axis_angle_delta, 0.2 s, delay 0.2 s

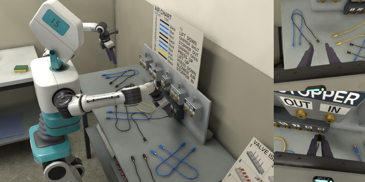R 650 -169 927, 50 1 -86, 1 -100 0, 14. L 477 351 1078, 27 4 -96, 14 -99 0, 45. Base. Camera -124 -1472 2010, 34 78 -52, 92 -39 1

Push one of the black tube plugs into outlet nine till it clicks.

right position: 1.4 0.0 -0.1; rotation: -0.27 -0.96 -0.10 0.5; gripper: 0.0
left position: 0.1 0.0 -0.1; rotation: -0.15 0.99 -0.03 0.1
base: 0.0 0.0 0.0
